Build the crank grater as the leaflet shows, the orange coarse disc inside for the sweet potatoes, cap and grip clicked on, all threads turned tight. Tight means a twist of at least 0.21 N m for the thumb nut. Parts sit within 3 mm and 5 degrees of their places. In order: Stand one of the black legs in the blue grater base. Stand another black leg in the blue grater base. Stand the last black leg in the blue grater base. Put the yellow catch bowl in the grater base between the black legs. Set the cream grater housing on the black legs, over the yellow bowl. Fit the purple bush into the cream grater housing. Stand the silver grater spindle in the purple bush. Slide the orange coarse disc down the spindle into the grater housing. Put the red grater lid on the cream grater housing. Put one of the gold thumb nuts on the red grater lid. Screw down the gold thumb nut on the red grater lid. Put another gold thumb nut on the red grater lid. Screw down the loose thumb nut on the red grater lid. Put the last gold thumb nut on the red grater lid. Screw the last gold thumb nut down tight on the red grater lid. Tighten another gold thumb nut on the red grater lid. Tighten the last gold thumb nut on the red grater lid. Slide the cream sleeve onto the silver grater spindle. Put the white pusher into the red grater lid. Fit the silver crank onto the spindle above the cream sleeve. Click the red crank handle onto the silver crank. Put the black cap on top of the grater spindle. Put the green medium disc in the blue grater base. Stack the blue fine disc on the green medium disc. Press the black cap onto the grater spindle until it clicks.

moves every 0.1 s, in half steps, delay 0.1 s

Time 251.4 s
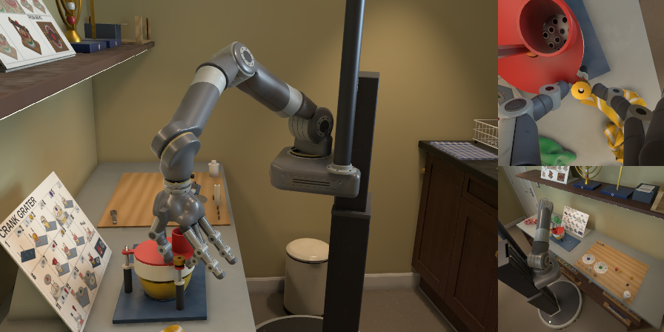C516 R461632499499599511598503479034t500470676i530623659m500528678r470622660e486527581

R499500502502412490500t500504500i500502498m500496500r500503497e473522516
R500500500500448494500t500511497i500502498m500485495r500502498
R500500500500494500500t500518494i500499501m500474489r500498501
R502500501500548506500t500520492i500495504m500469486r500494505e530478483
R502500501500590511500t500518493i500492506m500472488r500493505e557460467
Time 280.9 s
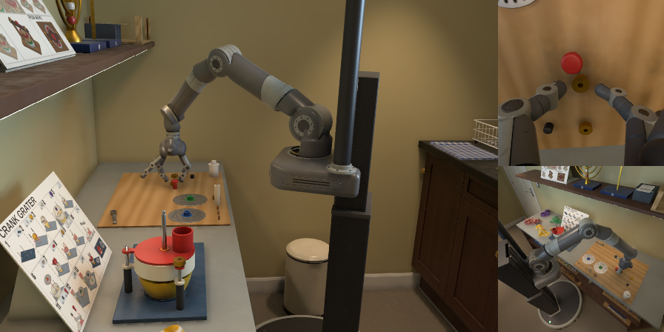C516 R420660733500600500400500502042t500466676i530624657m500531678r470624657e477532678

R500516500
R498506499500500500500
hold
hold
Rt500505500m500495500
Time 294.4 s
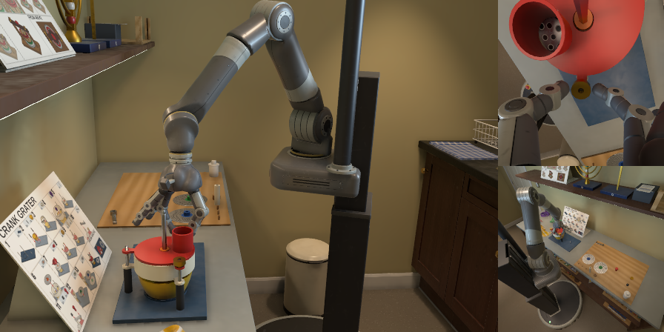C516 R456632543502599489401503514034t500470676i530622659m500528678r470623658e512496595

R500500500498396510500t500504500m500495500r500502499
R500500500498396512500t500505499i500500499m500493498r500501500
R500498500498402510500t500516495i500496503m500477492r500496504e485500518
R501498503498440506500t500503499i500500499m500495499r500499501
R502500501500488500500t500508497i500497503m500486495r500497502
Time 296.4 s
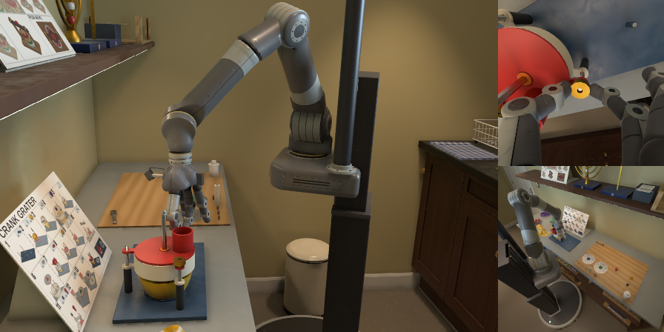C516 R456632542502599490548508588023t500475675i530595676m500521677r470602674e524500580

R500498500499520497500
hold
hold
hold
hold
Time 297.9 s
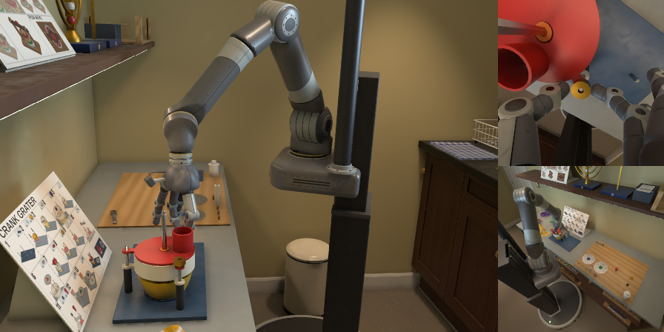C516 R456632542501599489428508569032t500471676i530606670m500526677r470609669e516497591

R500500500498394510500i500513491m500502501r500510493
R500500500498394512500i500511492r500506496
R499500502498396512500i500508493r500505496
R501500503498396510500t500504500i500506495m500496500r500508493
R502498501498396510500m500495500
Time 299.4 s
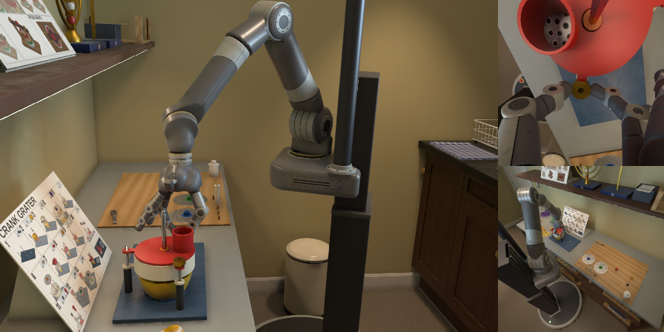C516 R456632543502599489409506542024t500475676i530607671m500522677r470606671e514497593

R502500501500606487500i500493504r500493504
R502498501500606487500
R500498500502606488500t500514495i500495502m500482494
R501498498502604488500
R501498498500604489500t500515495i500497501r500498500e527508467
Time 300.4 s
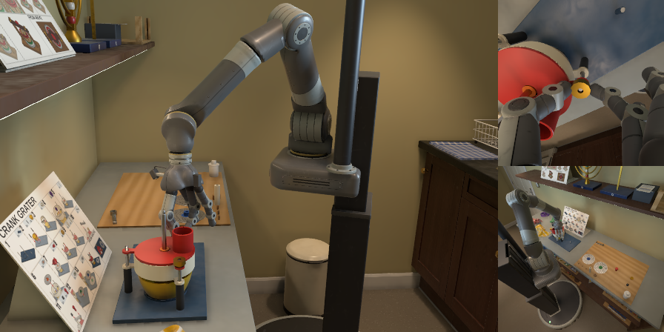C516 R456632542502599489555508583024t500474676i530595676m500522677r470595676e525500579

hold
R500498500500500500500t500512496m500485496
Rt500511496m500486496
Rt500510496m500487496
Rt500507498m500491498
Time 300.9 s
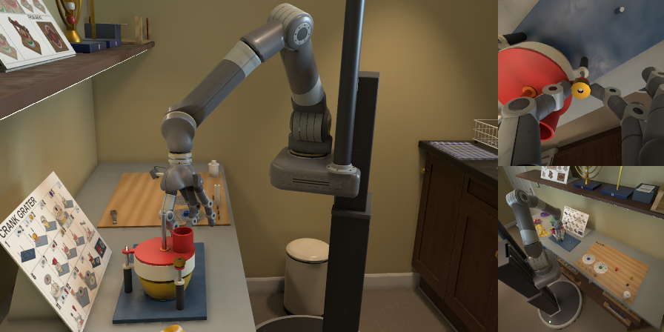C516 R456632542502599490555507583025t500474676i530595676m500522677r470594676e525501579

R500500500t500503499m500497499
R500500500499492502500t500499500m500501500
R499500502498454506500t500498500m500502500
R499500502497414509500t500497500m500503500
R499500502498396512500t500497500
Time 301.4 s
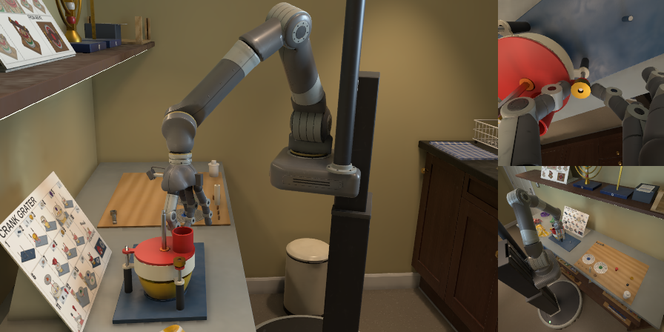C516 R456632542502599489523510597029t500472676i530595676m500525678r470594676e522499582

R502500501498394512500t500497500i500511494m500502500r500511494
R503500499498394510500i500517491r500517491
R500500500498396510500i500517490m500501500r500522487
R498500499498396512500i500515490r500517489
R500500500498394512500i500513491m500501500r500512492
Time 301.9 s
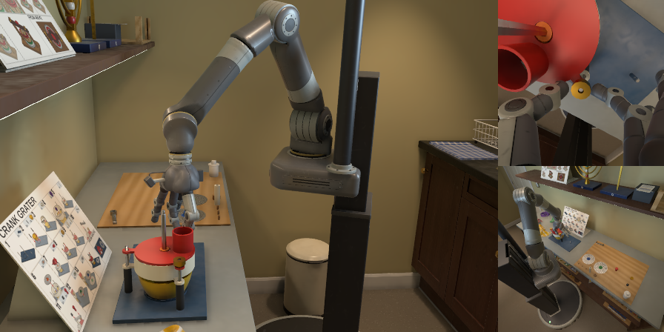C516 R456632542501599489428508569034t500469676i530614665m500527678r470616664e516497590

R501500503498394510500i500510493r500508494
R499500502498396510500i500506495
R500498500498396510500r500502498
R502498501498396510500t500505499m500496500r500501499
R500500500498396512500t500506499
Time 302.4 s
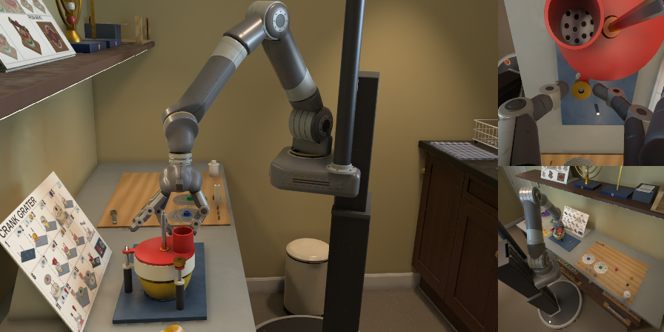C516 R456632542502599490404499474034t500470676i530622659m500527678r470624657e509496597

R500500500498402510500t500505500m500496501e485502518
R500500500498440506500t500504499i500502498m500496499r500499501
R500500500500488500500t500510497i500499500m500484495r500495504
R499500502500544494500t500511496i500494504m500483493r500493506
R500500500502588490500i500493506m500484494r500493506
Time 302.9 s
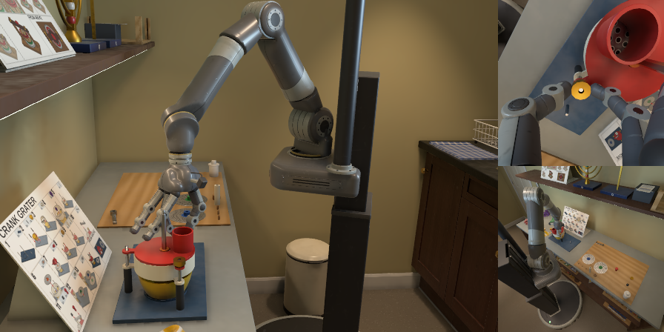C516 R456632542502599489417496444023t500476675i530616664m500522677r470620661e508496599

R502498501502604490500t500509497i500494504m500486495r500492506
R501498503502606490500i500497502m500487496r500492506
R502498501502606488500i500496502m500488496r500492506
R502500501502606488500i500494504r500492505
R502500501502606488500i500493504r500493505
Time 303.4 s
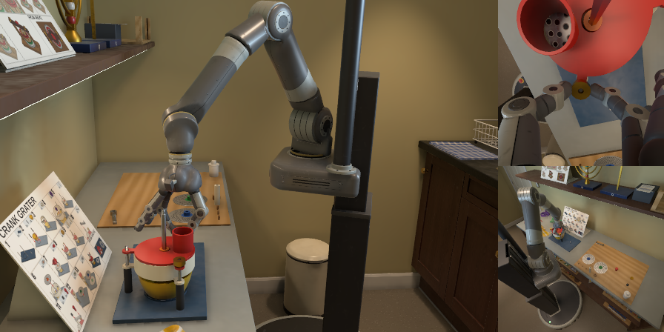C516 R456632542501599489409506542023t500475675i530608670m500522677r470609669e514497593

R502498501502604488500i500494504m500489497
R502500501502604488500r500497502e526506469
R502500501500606487500i500497501r500502499
R502498501500606489500i500499500
R502500501502606488500r500502499
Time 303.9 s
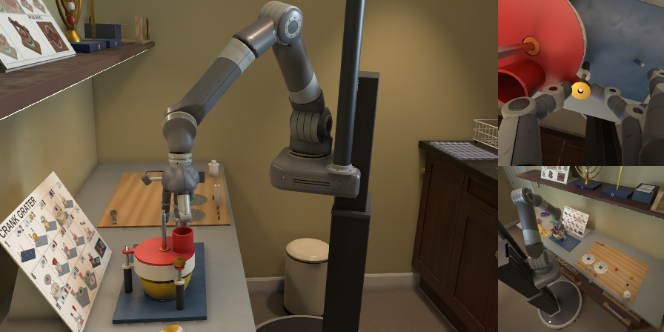C516 R456632542502599489490511599023t500475675i530601674m500522677r470607671e520498585

R502500501502606488500t500509498i500497501
R500498500502598490500m500490497r500500499
R500498500500560494500t500508497i500496502
Rt500507497i500496502m500491497
Rt500506498m500493498
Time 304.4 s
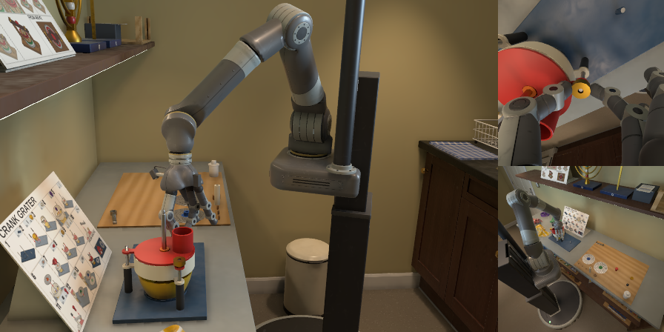C516 R456632542502599489555508583023t500475676i530597676m500522677r470602674e525500579

Rt500505498i500499500m500494498r500506496
Rt500504499m500495499r500505497
Rt500501500m500498500r500502499
R502500501499492502500t500499500m500501500r500499500
R502502501498454506500t500498500m500502500
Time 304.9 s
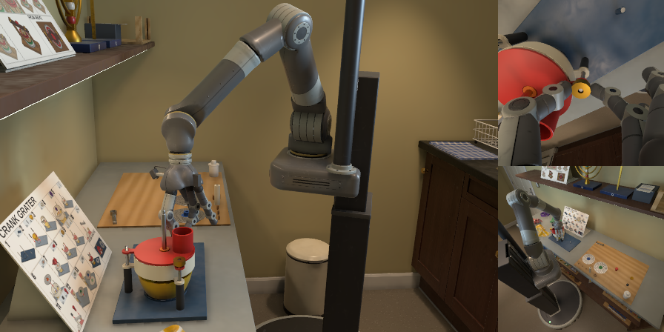C516 R456632542501599489553508585026t500474676i530595676m500523678r470603673e525500580

R500502500499414508500t500497500m500503500
R499500502498398510500t500497500r500501500
R499498502498394512500i500506498m500502500r500505498
R499498502498394512500i500515492r500511493
R500500500498396512500i500519489r500514490
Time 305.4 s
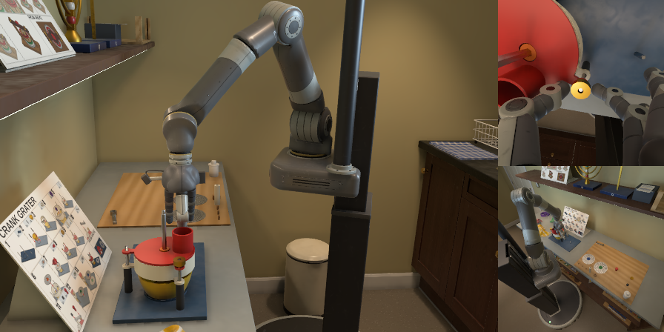C516 R456632543502599489462510592033t500471676i530602673m500527678r470607671e518498588

R498500499498396512500i500518487m500501500r500510493
R500500500498394510500t500499500i500513490
R502500501498394510500i500509493r500506495e482498521
R499500502498396510500r500506495
R500498500498396512500i500503498r500507494
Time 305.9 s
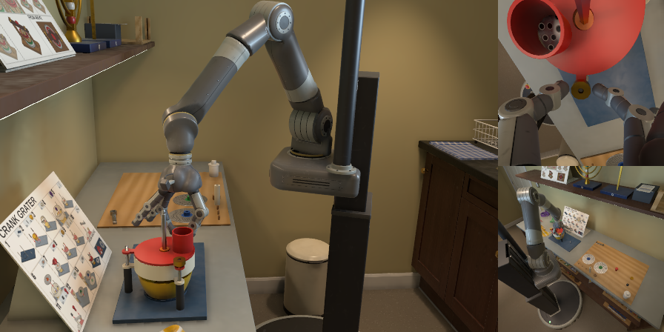C516 R456632542502599489401503514034t500470676i530624658m500528678r470620661e512497594

R500498500498396512500t500505500m500496500
R501500503498396510500t500505498m500494498
R500500500498402510500t500516495i500498502m500477492r500498502
R500500500498440506500t500518493i500496504m500473489r500495505
R502500501500488500500t500517494i500493506m500474490r500492507
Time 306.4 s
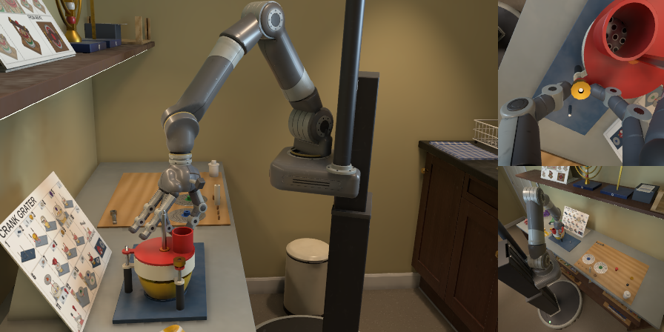C516 R456632542502599489426494433023t500476675i530621660m500522677r470622660e507497601

R502498501502544494500t500518494i500492506m500474490r500492507
R502498501502588490500i500493506m500473489r500493506
R502500501502604490500t500517494i500493505m500474489r500494505
R502500501502606490500t500515494i500492505m500476490r500495503
R502498501502606488500t500514495i500493504m500479492
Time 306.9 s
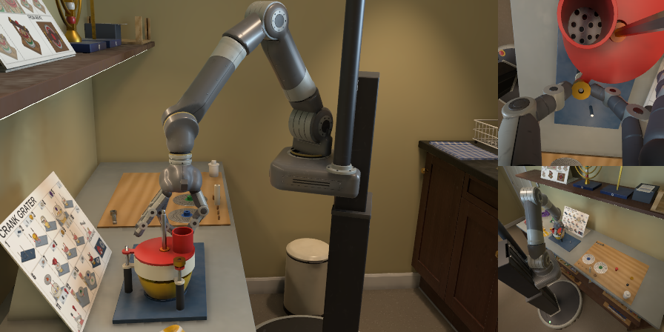C516 R456632542501599489400501502022t500476675i530609669m500522676r470610669e511496596

R502498501502606488500t500513495i500494503m500481493r500498501e524502470
R502500501500606487500t500512496i500494503m500482494
R502500501500606487500i500493503m500483495
R502500501502604488500t500512496i500493503m500484495
R502500501502606488500t500511496i500494503m500485496
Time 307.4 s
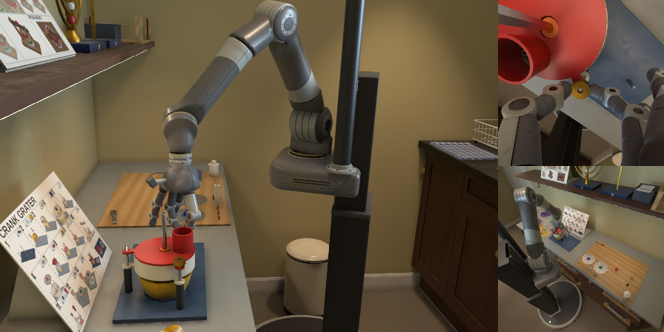C516 R456632543501599490451510586023t500475676i530598674m500521676r470603673e517497588

R500500500500606487500m500487496
R500500500500604487500t500510496
R500500500502604490500m500488497e529512468
R501498498502598490500
R500498500500560494500t500511496
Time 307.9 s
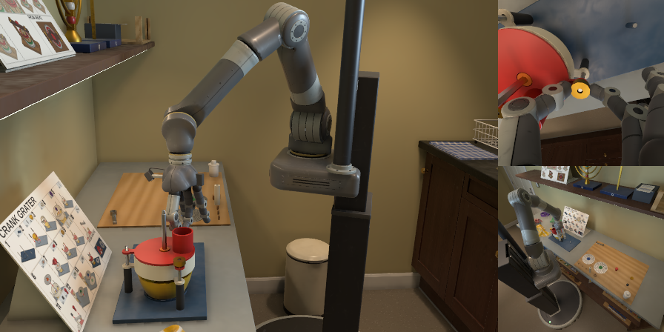C516 R456632542502599490547508588023t500475676i530595676m500522677r470603673e524500580

R500500500498520499500
R500500500
hold
hold
hold
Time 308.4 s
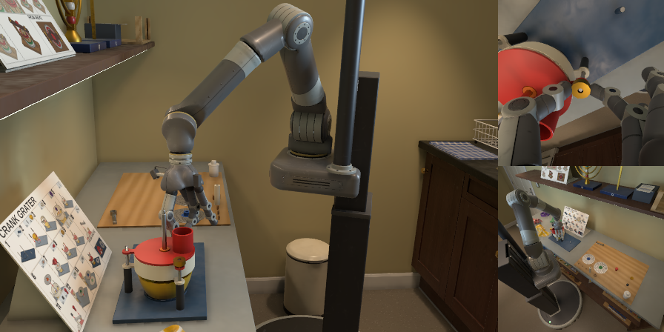C516 R456632542502599489555508583023t500475676i530595676m500522677r470603673e525500579

hold
R500500500500500500500
Rt500505498m500494498r500502499
R500500500500498500500t500501500m500499500r500501500
R500500500499474504500t500498500m500501500
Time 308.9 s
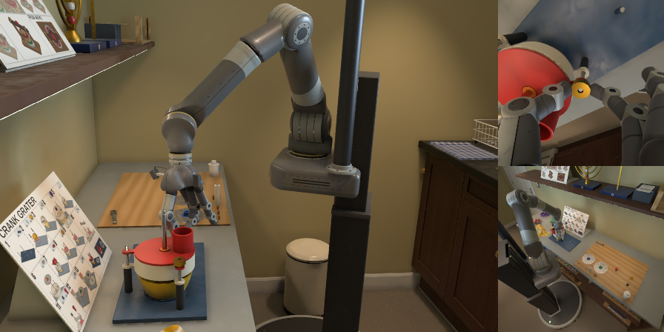C516 R456632542502599490554508584024t500474676i530595676m500522677r470604673e525501579

R500500500497432508500t500497500m500503500
R499500502498404510500t500497500r500499501
R499500502498394512500i500502499m500502500r500500501
R500500500498394512500t500498500i500504498r500502499
R500500500498396512500t500499500i500507497r500506496
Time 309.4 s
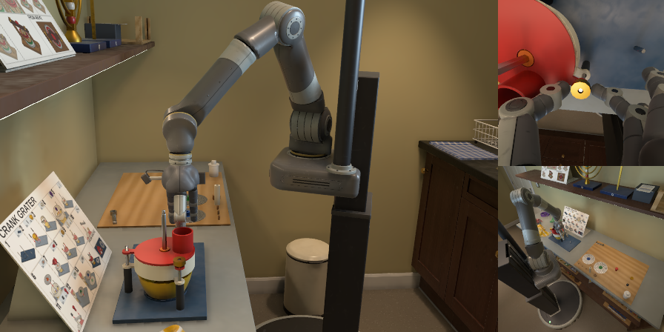C516 R456632542501599489471511595031t500471676i530596676m500525677r470601675e519498587

R500498500498396510500t500499500i500516491m500502501r500516489
R500498500498394510500i500516490r500511493
R500500500498394510500i500516489r500514489
R502500501498396510500i500513490m500501500r500508494
R499500502498396512500i500510492m500501500r500509493
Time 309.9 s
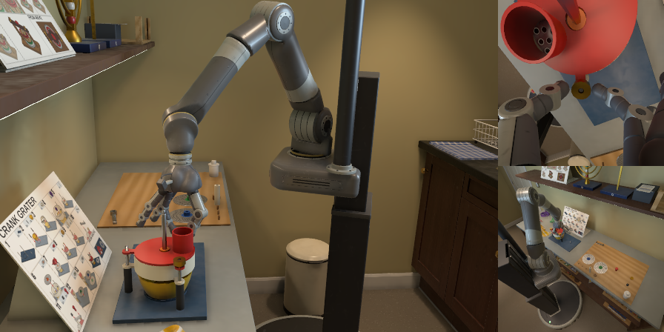C516 R456632542502599490403504524033t500470676i530618662m500527678r470617663e512497594

R499500502498396512500r500507494e482498521
R500500500498396510500t500505500i500503497m500495500
R502500501498396510500m500495500
R500500500497420508500t500501500m500500501r500503497
R500500500499462504500t500506498i500498502m500491497r500501499
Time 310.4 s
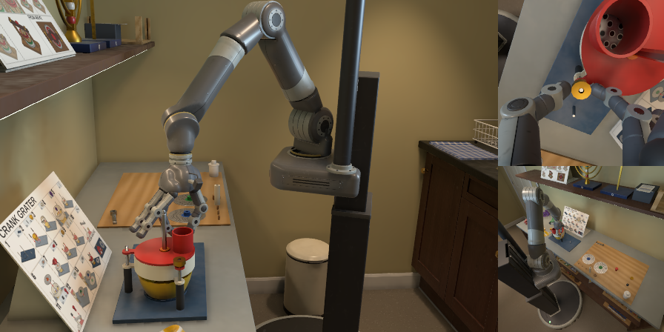C516 R456632543501599489424494436028t500473676i530624657m500525678r470622659e507496600

R501500498501516498500t500512496i500495504m500482494r500497502
R503500499501568492500t500514495i500492506m500479492r500493505
R502498501502598488500i500492506r500492506
R502498501502608488500t500513496i500492506r500495503
R503498499502608488500i500492505m500482494r500499501
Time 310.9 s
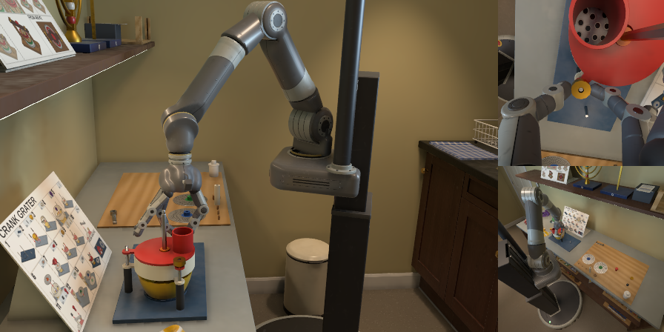C516 R456632543502599489400501491024t500475675i530615664m500522677r470608670e510496596

R503498499502606488500t500512496i500492505r500501499e526502471
R501498498502606488500i500492505m500483494r500502499
R501498498502606490500t500511496i500494504m500484495
R500500500502606490500i500494504m500485495
R502500501500606487500t500510497i500494504m500486496
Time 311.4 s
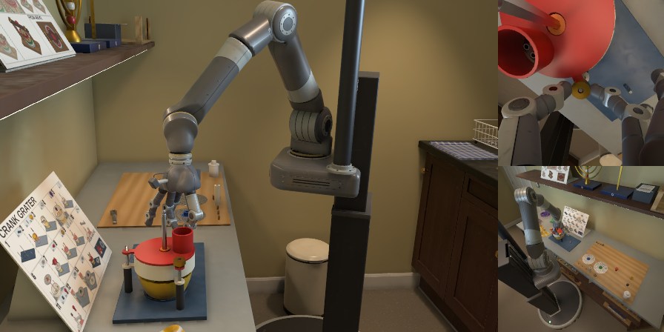C516 R456632542501599489442509581023t500475676i530604671m500522677r470606671e517497589

R502500501500606487500i500493504
R502500501502606488500t500509497i500493504m500487496
R500500500502606488500r500501499
R500500500502606488500t500509497m500489497e528512465
R500498500501580492500
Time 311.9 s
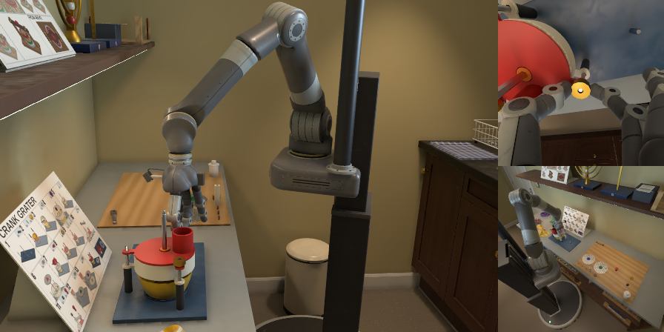C516 R456632542502599490541509591024t500475676i530595676m500522677r470604673e523500581

R500500500499536497500t500508497i500499500m500490497
hold
R500498500500500500500t500507498m500490497
Rm500491497
hold
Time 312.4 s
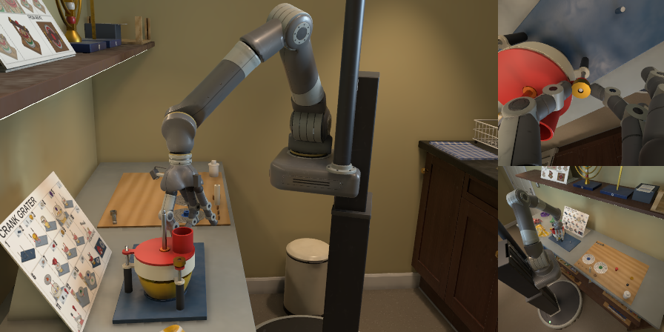C516 R456632542502599489555508583024t500475676i530594676m500522677r470603674e525500579

Rt500504499m500495499r500503498
R500500500500498500500t500501500m500499500r500501500
R500500500499476502500t500499500m500501500
R499500502497440508500t500497500m500503500
R499500502498416510500t500496500m500503500r500500501
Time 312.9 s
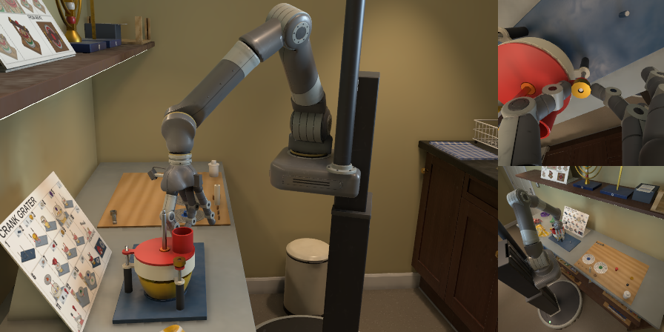C516 R456632542502599489535510593028t500473676i530594676m500525678r470603673e523499581

R499500502498408510500i500502499
R500500500498406510500i500504498r500502499
R500500500498406510500i500515492m500501500r500512492
R502498501498408510500i500520488m500501500r500511492
R500498500498408510500i500519488m500501500r500514489
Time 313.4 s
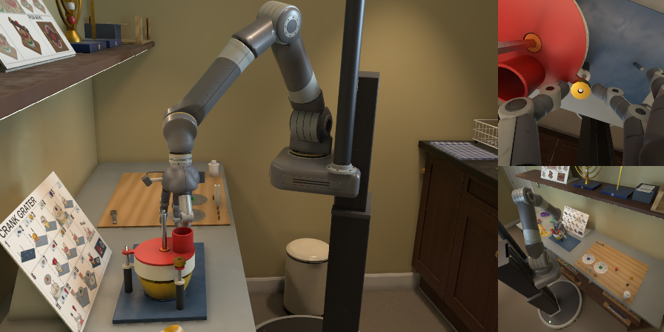C516 R456632542501599489447510584033t500470676i530608669m500527678r470610669e517497589

R500500500498408510500i500515489m500501500r500509493
R500500500499410508500i500510493r500512491
R501500503499410508500t500502500i500506495m500499500
R499500502497408509500t500510497i500501500m500486496r500502498
R500500500497428508500t500504500i500502499m500497500r500502498
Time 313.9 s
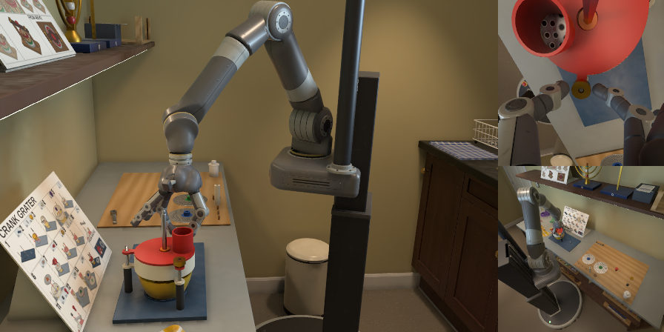C516 R456632542501599489401503511028t500473676i530623658m500524677r470623659e511496595

R500498500499466502500t500508498i500499500m500491497r500500499
R502498501501514498500t500514495i500496504m500479492r500494505
R502500501502562494500t500519493i500492507m500472488r500492506e518502479
R502500501502588490500t500516494i500492506m500476490r500492506
R502498501502594490500i500492506m500477491r500492506
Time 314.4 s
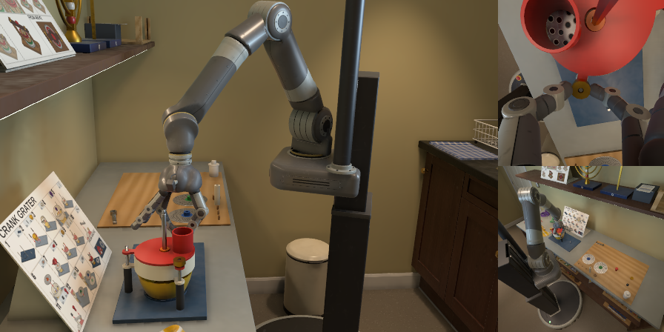C516 R456632542502599489406505535022t500476675i530616664m500521677r470616664e513497593

R500498500502594490500t500513495i500493505m500480492r500492505
R500498500502592490500t500512496i500493505m500482494r500492505
R500498500502592490500i500494504m500483494r500492505
R500498500500594489500t500511496m500484495r500492505
R500498500500592489500i500499501m500485495r500492504
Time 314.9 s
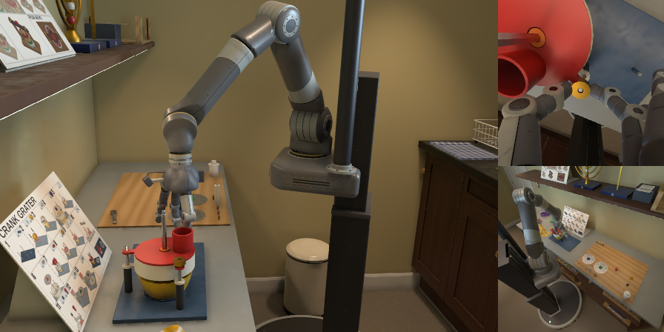C516 R456632542502599489471511595022t500475676i530606671m500521676r470604672e519498587

R500500500502592490500t500510497i500499501m500486496r500492504
R500500500502594490500i500499500m500487496r500493503e526510469
R500498500502592490500i500501499
R500498500500570494500t500510497m500488497
R500500500499534497500t500509497
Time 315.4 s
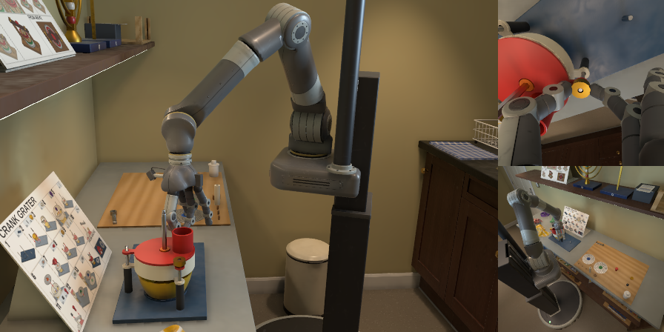C516 R456632542502599489552508585023t500476676i530602674m500522677r470595676e525500579

Rt500508497m500489497
Rt500507497m500491497
Rt500506498m500492498
Rt500503499i500503498m500496499
Rt500501500i500501500m500499500
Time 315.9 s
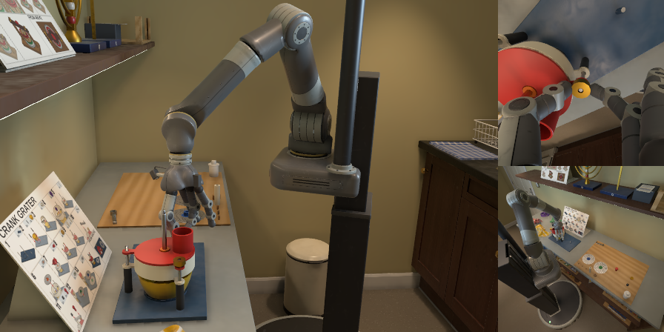C516 R456632542502599489555508583024t500475676i530602674m500522677r470595676e525500579

R500500500500500500500t500499500m500501500
Rt500497500m500502500
Rt500496500i500500501m500504500
Rt500495500i500500501m500504500r500502499
Ri500507496r500510495
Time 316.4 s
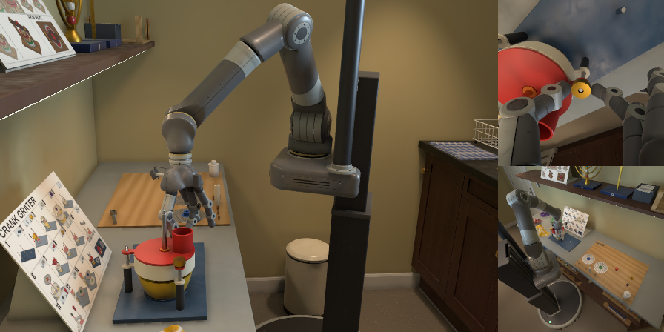C516 R456632542502599489555508583032t500471676i530603674m500526677r470595676e525500579

Ri500513491r500519489
R499488502r500517490
R499468502m500501501r500513492
R500454506500496500500i500513490r500509494
R498452518500492500500r500508494
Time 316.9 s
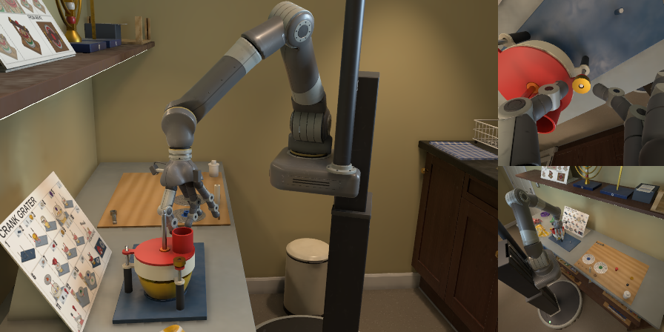C516 R456626543502599489553508584036t500469676i530614666m500529678r470617663e527498582

R491460542500482500500t500497500m500503500r500508494
R487474572502470501500
R481490598503460499500t500498500i500505496
R477498615503452499500
R476504623502448501500
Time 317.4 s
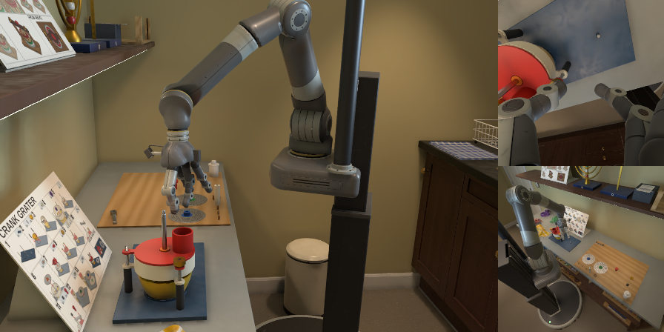C516 R451620565505600491525508597042t500466676i530624658m500531678r470625657e523492595

R478506624502446501500i500501499
R476506623504448501500
R477508621502448501500
R477508621502448501500
R476508623503448503500
